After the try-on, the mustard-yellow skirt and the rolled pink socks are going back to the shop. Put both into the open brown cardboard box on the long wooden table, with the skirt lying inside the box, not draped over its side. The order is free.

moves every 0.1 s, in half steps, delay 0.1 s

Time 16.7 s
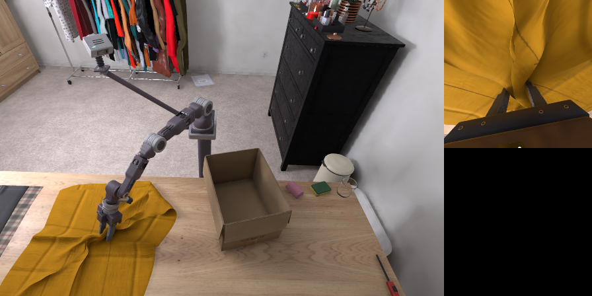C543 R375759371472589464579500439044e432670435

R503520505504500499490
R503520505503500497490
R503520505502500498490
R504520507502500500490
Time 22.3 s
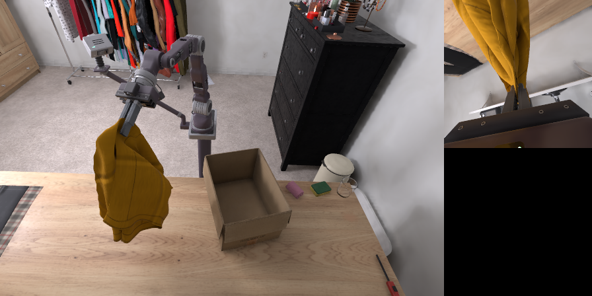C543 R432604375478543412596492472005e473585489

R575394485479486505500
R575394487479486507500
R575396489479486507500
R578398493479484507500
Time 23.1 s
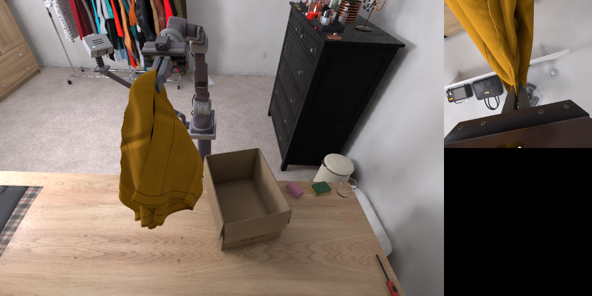C543 R461568373492521402599495491005e477585491

R597424521491480506500
R603432530493478506500
R605442538495478505500
R608452546499476504500
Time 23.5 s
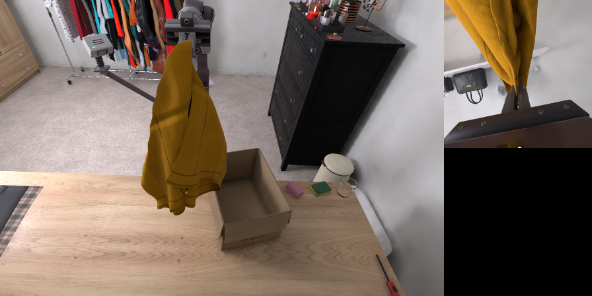C543 R483552379505516401600500506005e480585490

R606464554503474503500
R608476560505474505500
R605488565507472505500
R599496566509472502500
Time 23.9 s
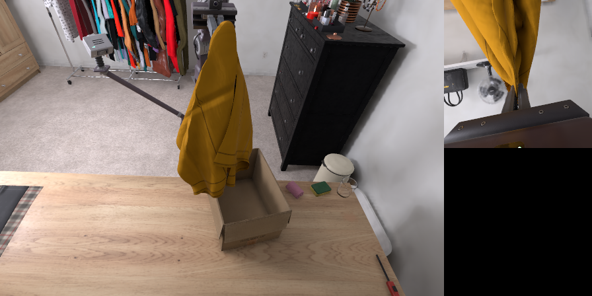C543 R503547390521519404598502521005e483585491

R588502564508474500500
R581504560508476500500
R571504552506478501500
R561504546504480501500
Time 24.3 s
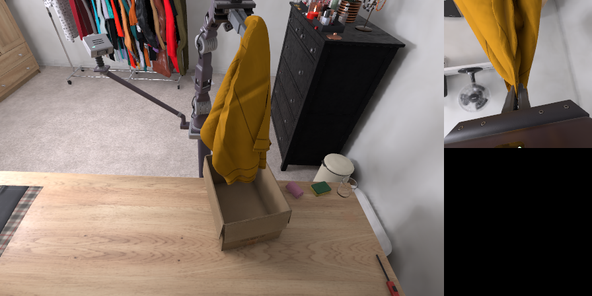C543 R517547401534524409594501535005e484585493

R551504538504482499500
R544502533504486499500
R534500525502488500500
R525500519500492500500
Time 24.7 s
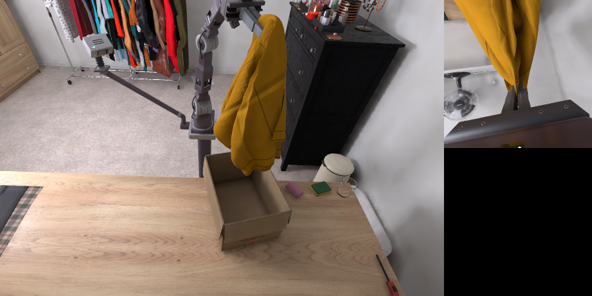C543 R528548408544527414589500545005e485584495

R514498509
hold
R500498500
hold
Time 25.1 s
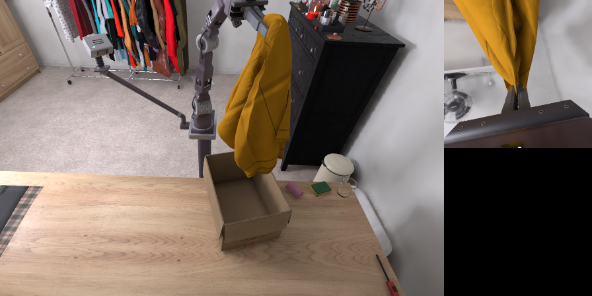C543 R529548410545527415588500547005e485584495

hold
hold
hold
hold
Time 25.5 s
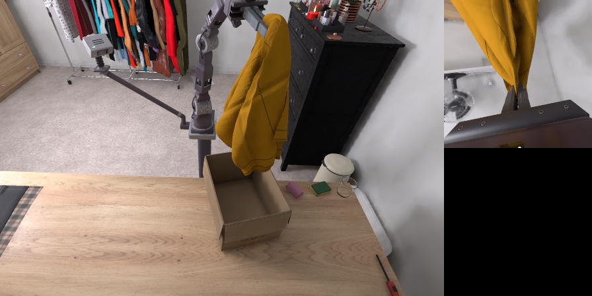C543 R529548410545527415588500547005e485584496

hold
R502516500505498503500
R502536500511498506500
R500560500521500510500
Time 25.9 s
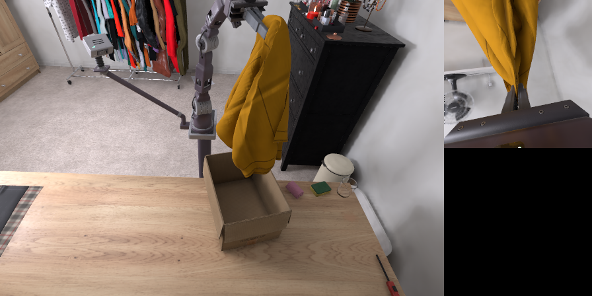C543 R529550410545529416588500547005e485584496

R500572500525500513500
R500582500528500516500
R500584500531500518500
R500586502531500518500
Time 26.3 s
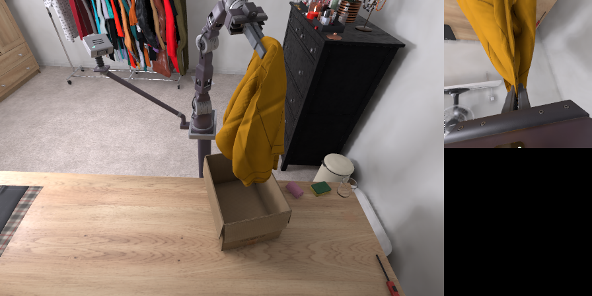C543 R529566409541549423588500547005e486585494

R500586500532500515500
R498584500530500516500
R498584500530500516500
R500582502531500518500
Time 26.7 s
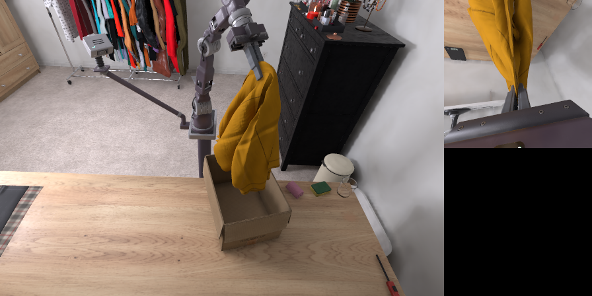C543 R529582409535567435588500547005e487586489

R500584502533500517500
R500582502533500517500
R498584502530498516500
R498586502531498518500
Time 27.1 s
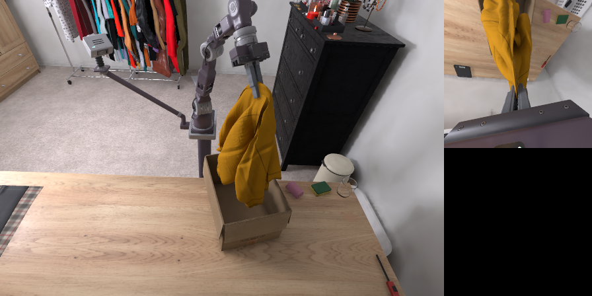C543 R530599409526583450588500547005e491588482

R498588500533500517500
R500594500535500519500
R500598500535500519500
R498604500535500519500
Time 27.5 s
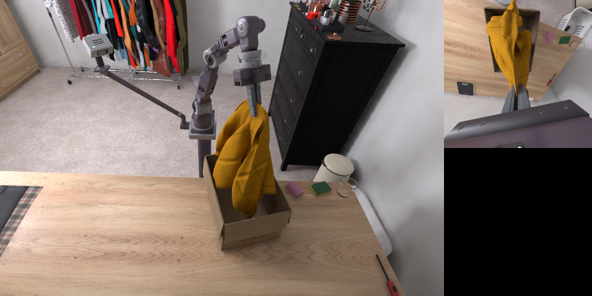C543 R529617409516594470588500547005e494591473

R498608500535500519500
R498614500534500517500
R500618500530500516500e504526454
R500622500523500513500
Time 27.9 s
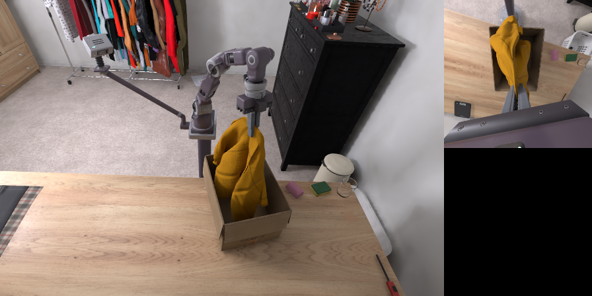C543 R529636409506599490588500547005e497595467

R500622500516500509500
R500622500
R498620500502500502500
R498616500500500500500
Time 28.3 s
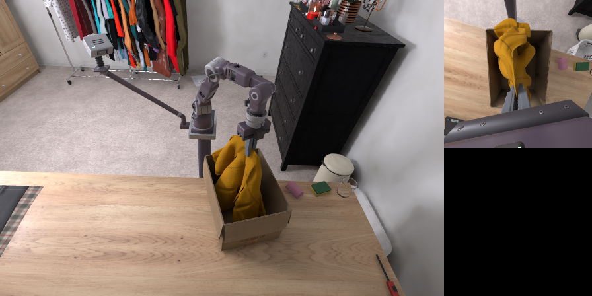C543 R529664409500600500588500547005e495598462

R500614500
R500610500
R500606500
R500604500
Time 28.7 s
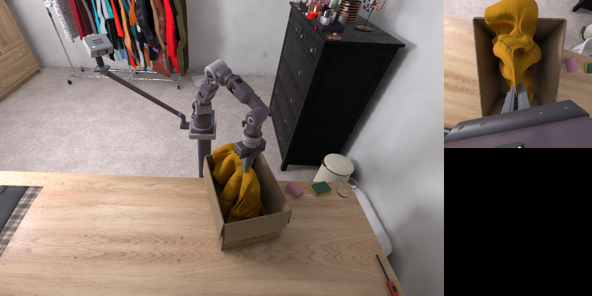C543 R529683409500600500588500547005e495599460

R500602500
R500602500
R500598500
R500598500
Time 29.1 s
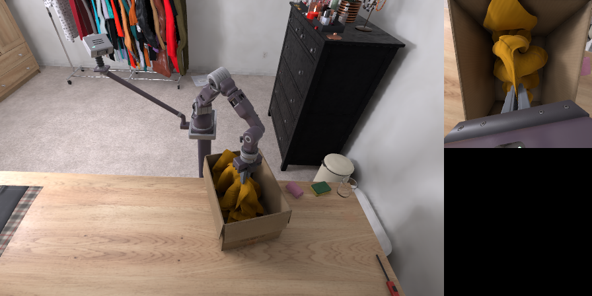C543 R529706409500600500588500547005e499605453

R500592500
R500576498
R500554500
R500528500
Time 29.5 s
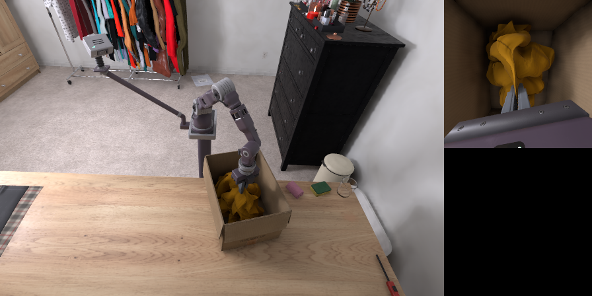C543 R529721409500600500588500547005e503612447

R500512500
hold
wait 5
R500496500500500500540
R500492500500500500540
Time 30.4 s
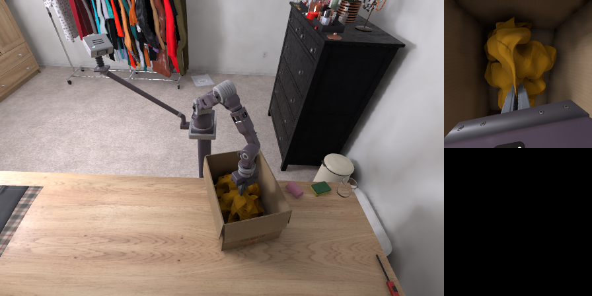C543 R529723409500600500588500547005e504613447

R500488500500500500540
R498486502502500502536
R498480502
R498468502500500500510
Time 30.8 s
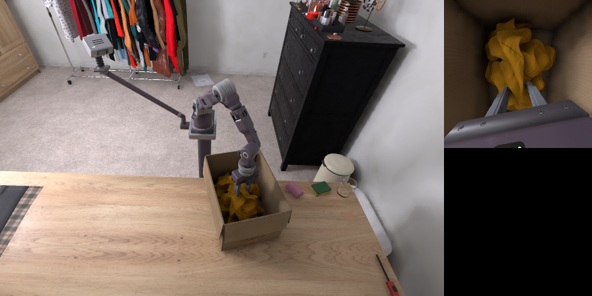C543 R529720409500600500588500547045e503611448

R497438505
R498408509500500500505
R505386511
R516384515500500500509
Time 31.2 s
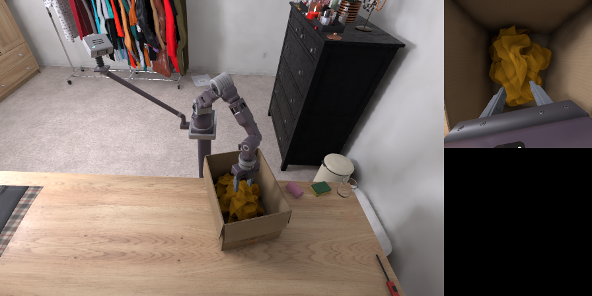C543 R529707410500600500588500547060e499604454

R544398525
R575422534500500500507
R601458541
R614484542502498500507e552518503
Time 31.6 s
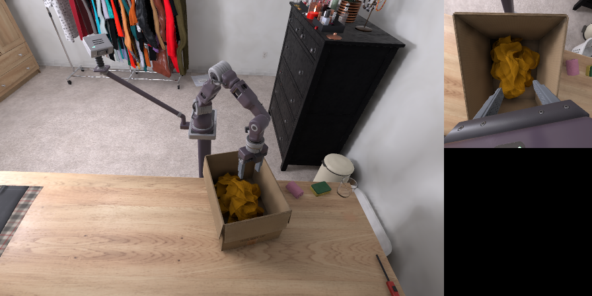C543 R536690414500600499588500547076e500600460

R620506543502498498500e561528497
R622512542500498498507e565534498
R622514542e572538502
R620514541499498496507e575544504
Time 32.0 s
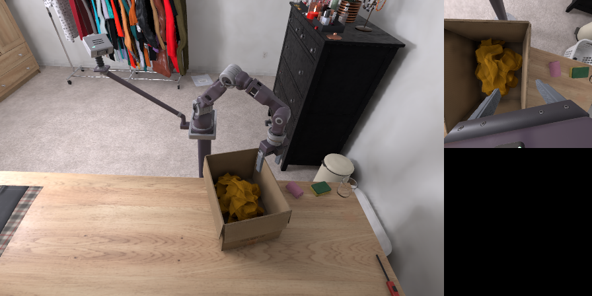C543 R561689423500600499588500548090e515606461

R620518541
R620522541499498496506
R615532538
R608544535499500496505
